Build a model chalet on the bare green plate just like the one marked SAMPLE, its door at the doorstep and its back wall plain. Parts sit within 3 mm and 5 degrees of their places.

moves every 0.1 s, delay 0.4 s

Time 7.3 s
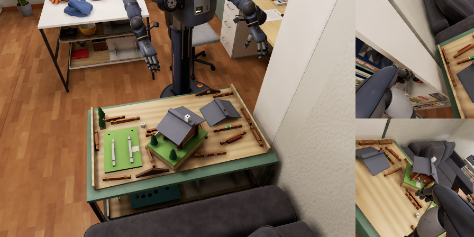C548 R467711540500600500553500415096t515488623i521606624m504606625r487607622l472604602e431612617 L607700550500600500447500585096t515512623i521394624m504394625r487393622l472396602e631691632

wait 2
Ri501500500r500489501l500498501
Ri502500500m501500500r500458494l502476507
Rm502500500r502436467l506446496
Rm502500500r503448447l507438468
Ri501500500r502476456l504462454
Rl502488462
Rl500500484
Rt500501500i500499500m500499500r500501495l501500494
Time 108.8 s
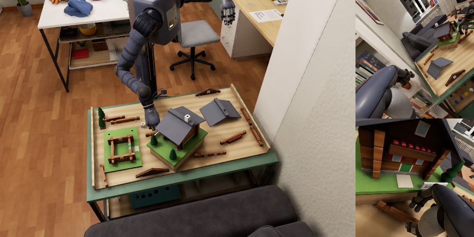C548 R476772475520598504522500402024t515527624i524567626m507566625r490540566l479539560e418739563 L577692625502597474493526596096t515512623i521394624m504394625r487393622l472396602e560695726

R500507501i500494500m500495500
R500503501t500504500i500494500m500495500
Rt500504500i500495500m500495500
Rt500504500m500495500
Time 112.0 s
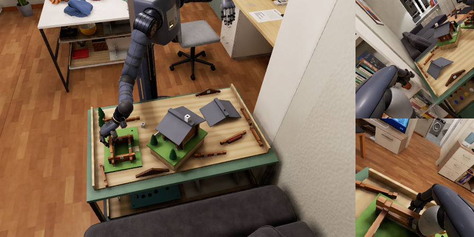C548 R415762442502598480402497479007t515535624i523557626m507558625r490543556l478542551e428738534 L576692625502597474493526596096t515512623i521394624m504394625r487393622l472396602e560695726

R501506500
R501507500499501500500
R500508501
R500508501
R499507500
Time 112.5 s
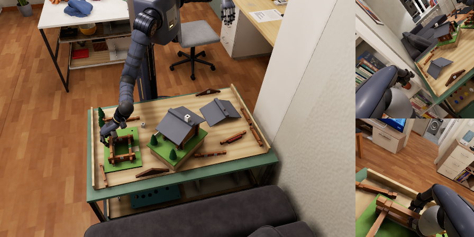C548 R416763441501598478401497483007t515535624i523557626m507558625r490543556l478542551e430738534 L576692625502597474493526596096t515512623i521394624m504394625r487393622l472396602e560695726

R499505499
hold
R500500500
hold
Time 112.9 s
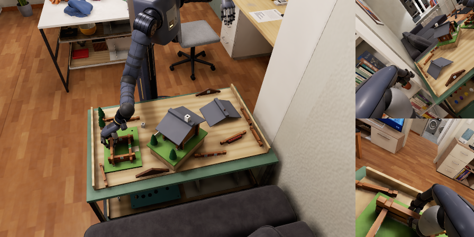C548 R416766442501597477401497484007t515535624i523557626m507558625r490543556l478542551e431739535 L576692625502597474493526596096t515512623i521394624m504394625r487393622l472396602e560695726

hold
Rt500508498i500496499m499496499
R500499500t501500500i500499500m500499500
Rt500498500i500501500m500501500
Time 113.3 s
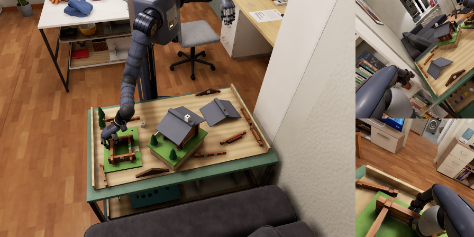C548 R416768441501597477401497484008t515535624i523557626m507558625r490543556l478542551e431739535 L577692625502597474493526596096t515512623i521394624m504394625r487393622l472396602e560695726

R500499500t500498500i499503500m500503500
R500498500t500497500i500504500m500504500
R500497500t500494500i500508500m500507500r500499502l500499501
R500493500t500495500r500497503l500498504
R502487499500499500500t500497500r500498506l500499503
R509480494502496500500r500499504l501499505e496493489
R519475488504493500500e498490481
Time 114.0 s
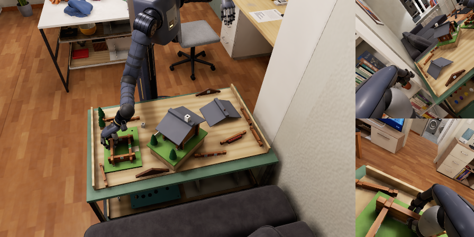C548 R416767441501597477401497484013t515532624i523560626m507561625r490543556l478542551e431739535 L576692625502597474493526596096t515512623i521394624m504394625r487393622l472396602e560695726

R532471483505490501500r500500502l500500503e504488473
R544470479505487501500r500500502l500500502e510486468
R552471477506486502500r500500502l500500502e515483465
R555474477506486502500r500500502e519481464
